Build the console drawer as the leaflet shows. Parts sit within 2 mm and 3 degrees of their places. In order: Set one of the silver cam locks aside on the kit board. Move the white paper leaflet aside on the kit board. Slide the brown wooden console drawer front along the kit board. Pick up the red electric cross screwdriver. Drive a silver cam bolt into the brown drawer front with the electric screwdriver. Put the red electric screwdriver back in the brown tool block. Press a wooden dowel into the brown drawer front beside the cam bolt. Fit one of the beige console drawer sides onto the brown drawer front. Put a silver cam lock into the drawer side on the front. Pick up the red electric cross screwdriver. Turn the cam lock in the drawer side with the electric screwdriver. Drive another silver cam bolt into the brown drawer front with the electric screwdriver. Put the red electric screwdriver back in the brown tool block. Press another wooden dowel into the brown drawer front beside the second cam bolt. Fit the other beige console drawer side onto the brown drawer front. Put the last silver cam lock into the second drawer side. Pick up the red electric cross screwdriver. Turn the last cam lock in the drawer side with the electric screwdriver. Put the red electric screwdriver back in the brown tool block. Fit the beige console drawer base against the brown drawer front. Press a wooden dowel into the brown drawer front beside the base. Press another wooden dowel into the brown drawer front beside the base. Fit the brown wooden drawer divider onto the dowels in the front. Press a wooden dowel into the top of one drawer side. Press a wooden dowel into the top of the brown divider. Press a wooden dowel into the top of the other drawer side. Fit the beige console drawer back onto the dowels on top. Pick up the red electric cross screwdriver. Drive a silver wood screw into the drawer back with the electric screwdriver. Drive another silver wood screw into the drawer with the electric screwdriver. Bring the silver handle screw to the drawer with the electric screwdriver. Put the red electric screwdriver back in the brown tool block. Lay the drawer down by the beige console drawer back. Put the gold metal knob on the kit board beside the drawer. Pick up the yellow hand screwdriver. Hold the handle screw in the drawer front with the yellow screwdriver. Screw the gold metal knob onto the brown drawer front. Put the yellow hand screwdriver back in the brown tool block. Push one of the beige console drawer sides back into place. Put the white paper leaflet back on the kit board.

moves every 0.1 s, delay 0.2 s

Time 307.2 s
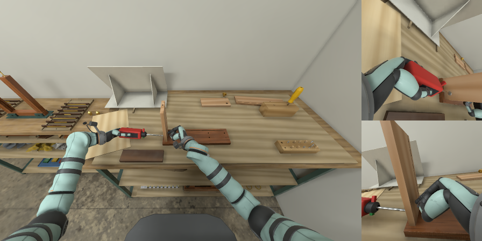C546 R486625352421552532524479595000t517537567i515538604m505537562e568623265 L433628352599511504509443418036t510483604i522437605m503433605e402617258 E500542

R524489493498493485500 L489456497501501501500
R523492493498493484500 L491449494502503503500t508457479i498530489
R523493493498493483500i500502501 L494446492503504504500e479480506
R523493493497493483500 L496446490504504505500e480479507
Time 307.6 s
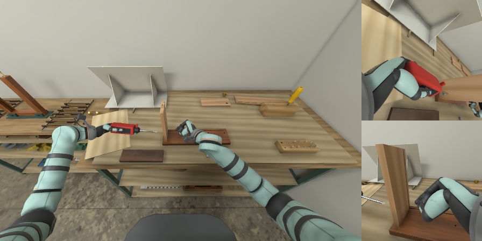C546 R495619350429566524513478597000t517537568i515539604m505537562e578618271 L428615351599512503509444418036t509483604i519436605m502433605e396613258 E500542

R524493493497493484500 L496446490504504505500e479476507
R523493493498493484500 L496446491503505505500e479472509
R523493493498493484500 L496446491503505505500e480469510
R522494493497493484500 L497446490504504505500t508457478e482468510
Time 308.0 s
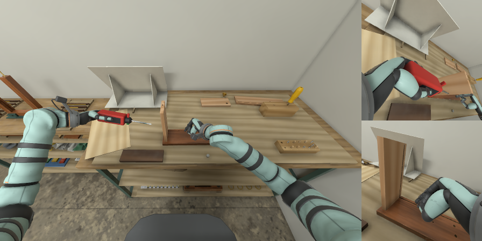C546 R507617346448584514496481598000t518537567i515541605m505537562e592607279 L425590347598520498508449414036t510483604i521437605m502433605e384600261 E500542

R522494493497493484500 L498446490504504506500e484467511
R523494493497493484500 L501446491505505507500
R523494493497493484500 L507447492506507508500
R522494493497493484500 L516454494507509510500t509457478
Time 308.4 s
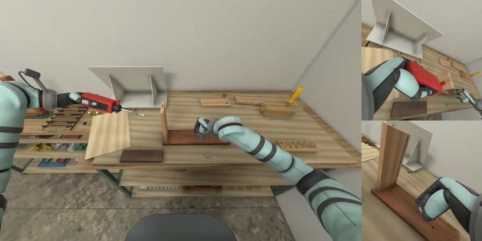C546 R516615344466594507483486598000t518537567i515541605m505537562e598599282 L424570344596528493507454412036t511483604i521437605m502433605e378589264 E500542

R522494493498493484500 L524463497508509512500e502469524
R520495494498494486500 L530473499508509512500e508478526
R516496495498495489500 L534481501508510512500e512482527
R509497497499497494500 L536487502508510513500e515485528
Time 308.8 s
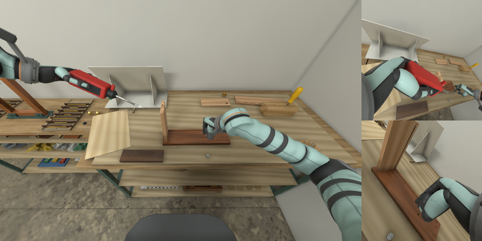C546 R527613341492600501469496595000t518537567i515541605m505537562e604588286 L431551342587546485502465406036t513484604i521437605m502434605e376571275 E500542

R503498498 L537492503509509513500e518488528
L539495503509509512500e520490527
L540495503508510512500e523490527
L539496503508510513500e525489527
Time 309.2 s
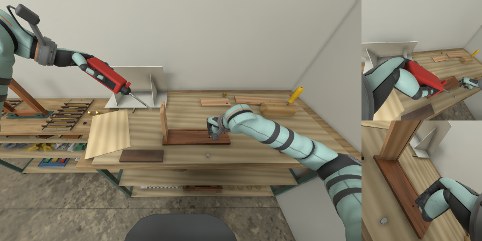C546 R531613340500600500466500594000t518537567i515541605m505537562e605586286 L444547343575563480495475403036t513484604i521437605m502434605e381566284 E500542

L540497503509509513500e527489526
L541497503509509512500
L541498504509509512500
L543500505508510512500i496531488m501518494
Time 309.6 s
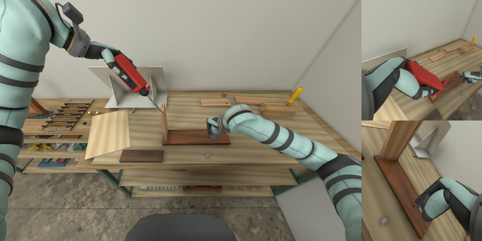C546 R531613340500600500466500594000t518537567i515541605m505537562e604586286 L463547345555581479483487402036t514484604i521437605m502434605e394559298 E500542

L545503506508510512500e540493523
L546506507508509512500e544497521
L545508508507508511500i503532488m502516495
L543510509507507509500
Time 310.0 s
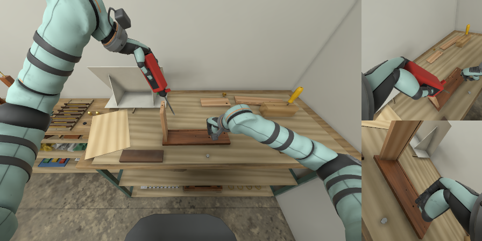C546 R530613340500600500466500594000t518537567i515541605m505537562e604586286 L479548348538591482471493404035t515484604i514436605m501436605e406556305 E500542

L540514509506506507500
L538516510505505506500t501456478i505532488m503514496
L537517511504504505500
L536518511504504505500t499456478e538509503
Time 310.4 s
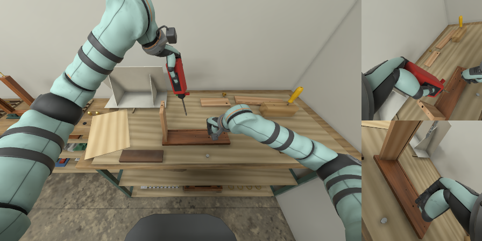C546 R530613339500600500466500594000t518537567i515541605m505537562e604586286 L500555353521597488461497408034t518484604i512437605m501437604e427555312 E500542

L536519511504504505500
L536519511504504505500
L536518511504503504500i498531488m500517494
L534519511504503504500
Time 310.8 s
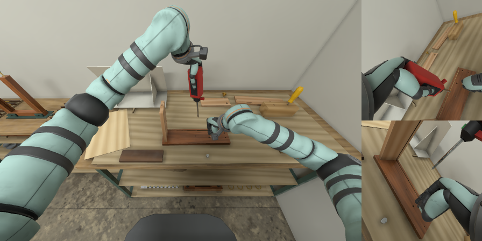C546 R530613339500600500466500594000t518537567i515541605m505537562e604586286 L516564358511599492455498411035t515484604i519436605m503435605e444556313 E500542

L532517510504504504500
L525513508503503503500i492528490
L517509505502502502500
L507504502
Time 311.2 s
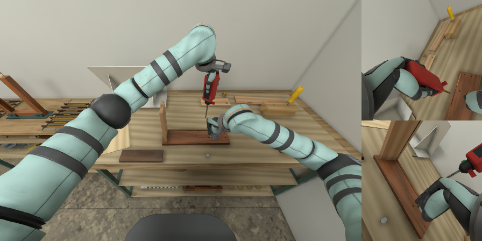C546 R530613339500600500466500594000t518537567i515541605m505537562e604586286 L529571363504600496451499413035t510484604i527439605m504434605e455556311 E500542

L500500499t509456478m499519494
hold
Lt510456478i490528489
hold
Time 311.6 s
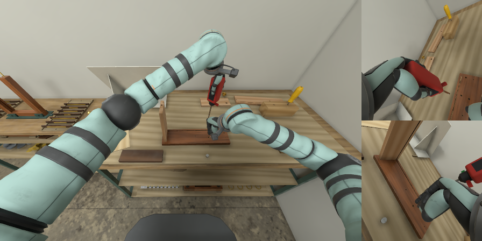C546 R530613339500600500466500594000t518537567i515541605m505537562e604586286 L534574365502600498449499414035t510484604i527439605m505434605e461555310 E500542

hold
R498498499 L498498498t509455477i489529488
R497498498 L497498498
hold
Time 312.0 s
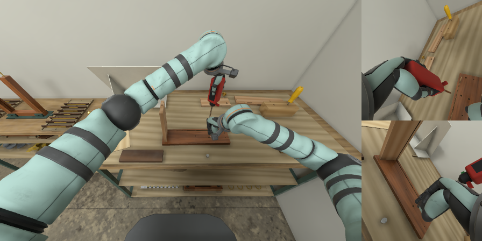C546 R530613339500600500466500594000t518537567i515541605m505537562e604586286 L534574365502600498449499414035t512484604i528439605m505434605e460555310 E500542

hold
hold
hold
R499499499 B500497497
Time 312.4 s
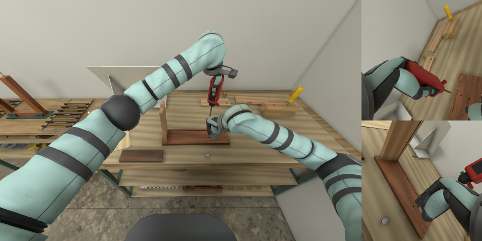C546 R530613339500600500466500594000t518537567i515541605m505537562e604586286 L533574365502600498449499414035t516485604i520437605m503436605e460555310 E500542

B502489490
B504477479
B505465468
B506455459
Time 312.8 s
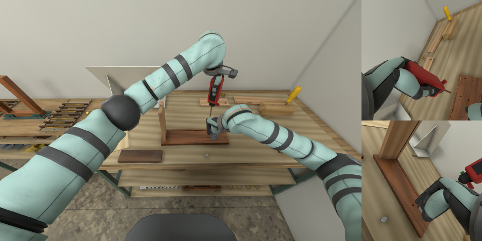C546 R531612339500600500466500594000t518537567i515541605m505537562e608586286 L534574365503600498449500414035t516485604i520437605m503436605e465555311 E500542

B508446452
B508440447
B508438444
B508438443
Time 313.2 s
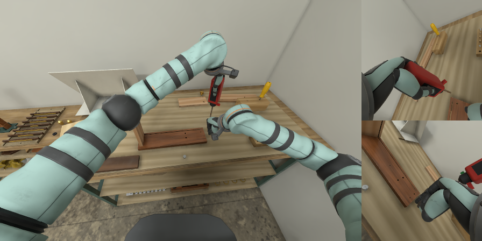C546 R530613339500600500466500594000t518537567i515541605m505537562e609586284 L534575365502600498449499414035t516485604i520437605m503436605e466555311 E500542

B508439445
Lt503455477m502515494 B507443449
B506450455
B506459462
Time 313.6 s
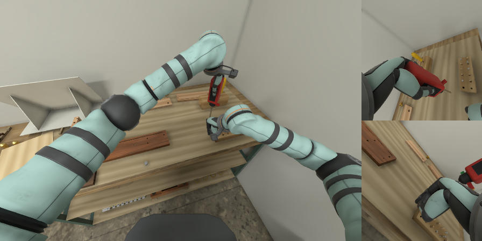C546 R530613339499600500466500594000t518537567i515541605m505537562e607586284 L533575364502600498449499414035t516485604i520437605m503436605e464555310 E500542

B505469472
B503481483
hold
hold
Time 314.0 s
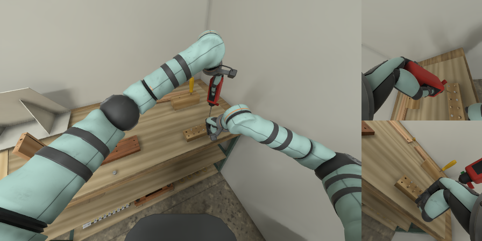C546 R528613339499600500466500594000t518537567i515541605m505537562e601586286 L532575365502600498449499414035t515484604i520437605m504436605e458556310 E500542

hold
hold
hold
hold
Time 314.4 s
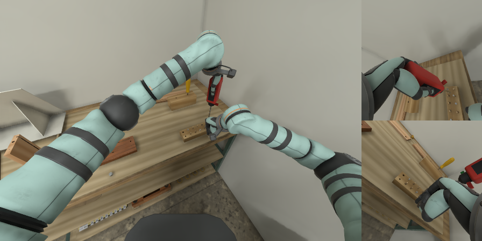C546 R529612339500600500466500594000t518537567i515541605m505537562e604586287 L533574365503600498449500414035t515484604i520437605m504436605e460556310 E500542

hold
hold
hold
hold
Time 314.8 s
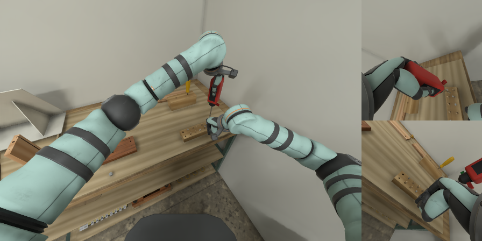C546 R530613339499600500466500594000t518537567i515541605m505537562e603586286 L534575365502600498449499414035t515484604i520437605m504436605e460555310 E500542

R502496502500507498500 L498505498500495500500
R506494505501515497500 L498513499501490500500
R507494506501518496500 L497517500501488500500
R506496506500518495500 L496517499501489500500
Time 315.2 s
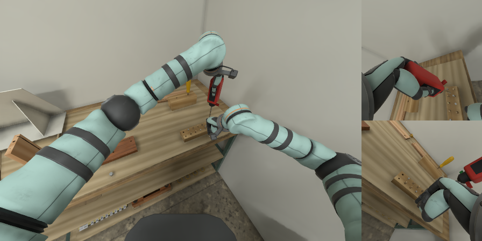C546 R530612340501600500470501595000t518537567i515541605m505537562e603585287 L533576365502600498452499412035t515484604i520437605m504436605e460556310 E500542

R505499506500518495500 L496516498501493500500
R505502506501518496500 L497513498500497500500
R506505506501519496500 L499506498
R506508506500519495500
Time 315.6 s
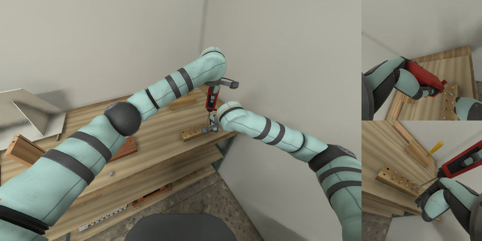C546 R534612343507600499497501600000t518537567i515541605m505537562e599583292 L532584365502600500466501406035t515484604i520437605m504436605e459561309 E500542

R506511506500518495500
R506515506501518496500
R506518506501518496500
R506520506501518496500
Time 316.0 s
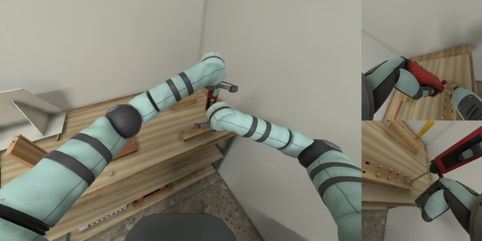C546 R537616346513599496525500597000t518537567i515541605m505537562e594583296 L533587365502600499466500406035t515484604i520437605m504436605e460562309 E500542

R505520505501516496500
R504516504500513496500 Li497532487m501516495
R502508501500507498500
hold
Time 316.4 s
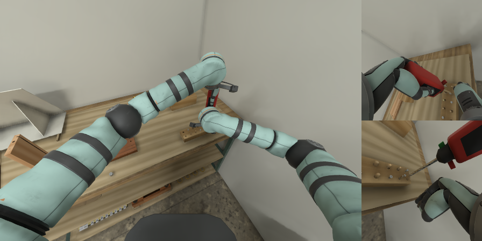C546 R541626350518598493552497585000t518537567i515541605m505537562e586587298 L533587365502600499466500406035t515484604i520437605m504436605e460562309 E500542

Lt504455477i502530489m501515495
R499498499
hold
L498498499
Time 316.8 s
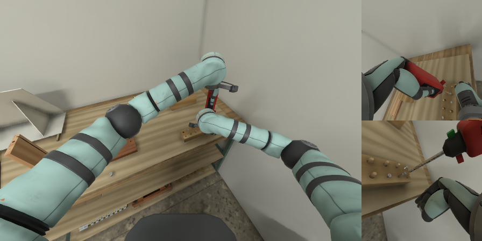C546 R541628350518598492555497583000t518537567i515541605m505537562e586587298 L533587365502600499466500406035t515485604i514437605m504437605e460562309 E500542

L499501501
L499503502
L499501500
Lt502455477
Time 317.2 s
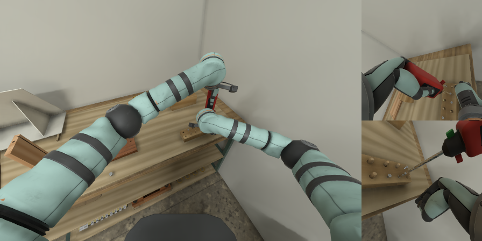C546 R541628350518598492555497583000t518537567i515541605m505537562e586587298 L533588366502600499466500406035t515484604i514437605m504437605e460563309 E500542

hold
hold
L499497499
L500497499
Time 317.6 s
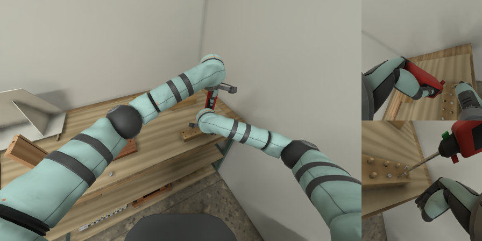C546 R541628350518598492555497583000t518537567i515541605m505537562e586587298 L533588366502600499466500406035t514484604i514437605m504437605e460563309 E500542

hold
hold
hold
L499498497
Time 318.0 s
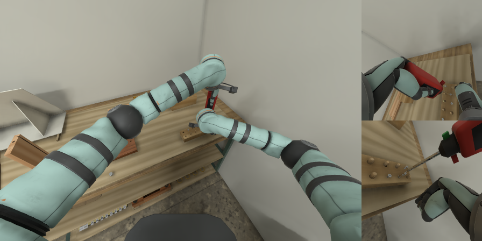C546 R541628350518598492555497583000t518537567i515541605m505537562e586587298 L533588366502600499466500406035t514484604i514437605m504437605e461563309 E500542

L500498496
L500497497t502455478
hold
hold
hold
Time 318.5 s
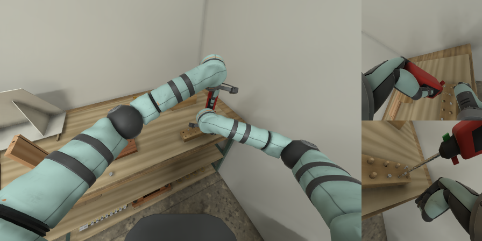C546 R541628350518598492555497583000t518537567i515541605m505537562e586587298 L534588366502600499466500406035t512484604i514437605m504436605e461563309 E500542

L500497499
hold
L500497498
hold
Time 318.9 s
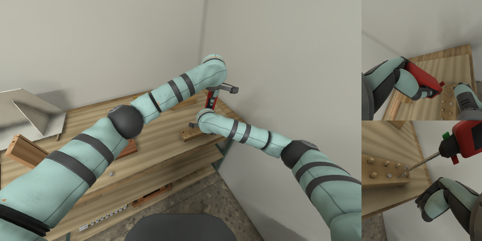C546 R541628350518598492555497583000t518537567i515541605m505537562e586587298 L534588366502600499466500406035t510484604i514437605m504436605e461562309 E500542

hold
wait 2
L499497497t506455478i503531488m500515495
hold
hold
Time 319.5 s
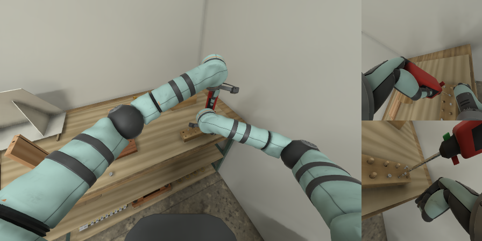C546 R541628350518598492555497583000t518537567i515541605m505537562e586587298 L534588366502600499466500406035t510484604i514437605m504436605e461562308 E500542

hold
L499499499
L499500499t509456478m499517495
L498500498
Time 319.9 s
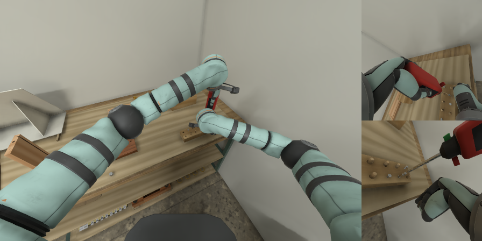C546 R541628350518598492555497583000t518537567i515541605m505537562e586587298 L534588365502600499466500406035t509484604i518437605m504435605e461562308 E500542

L498500498
hold
L499499498
L499499498
